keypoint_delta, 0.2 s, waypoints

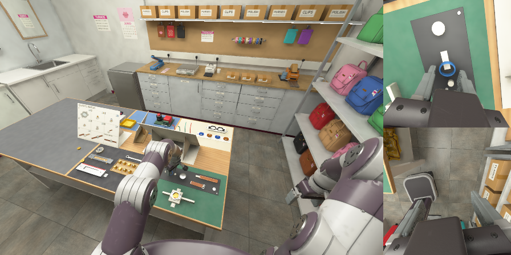R 458 621 262, 0 100 0, 100 0 -7, 94. L -139 837 549, -22 97 7, 64 9 77, 46. Base. Camera 874, 0 64 77, 100 0 0

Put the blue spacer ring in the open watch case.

R500500500499500500499500500 L505511497487497507487495507 B500500500
